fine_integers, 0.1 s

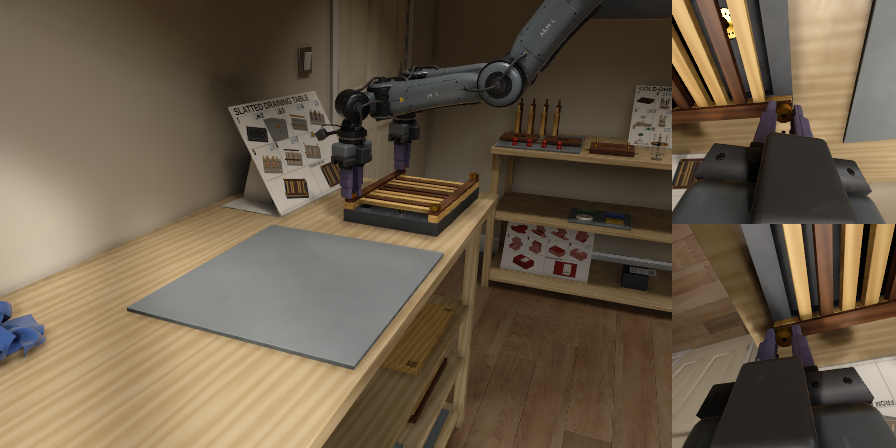R 511 -147 75, 0 0 -100, 21 98 0, 23. L 559 180 75, 0 0 -100, 41 91 0, 23. Base. Camera 138 1503 469, 31 -89 -32, -94 -33 0
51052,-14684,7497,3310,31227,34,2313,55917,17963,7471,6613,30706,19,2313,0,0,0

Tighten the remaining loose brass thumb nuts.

51046,-14696,7499,9393,29963,29,12,55912,17951,7474,12457,28832,18,11,10,-6,0
